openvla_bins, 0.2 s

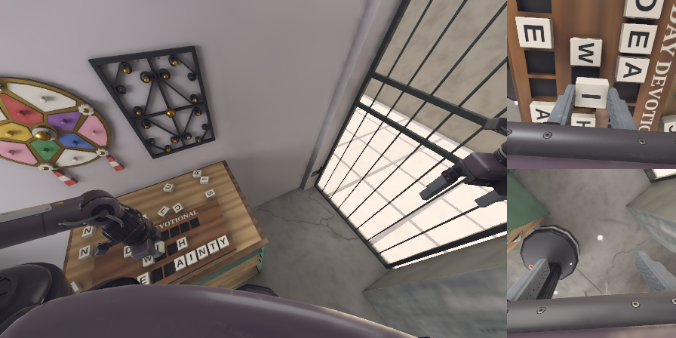R 467 67 392, 0 65 76, 99 12 -10, 110. L -344 280 602, 0 65 76, -42 -69 59, 39. Base. Camera 723, 0 -65 -76

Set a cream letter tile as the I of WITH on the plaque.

128 128 128 128 128 128 255 127 137 126 128 124 125 67 128 128 128
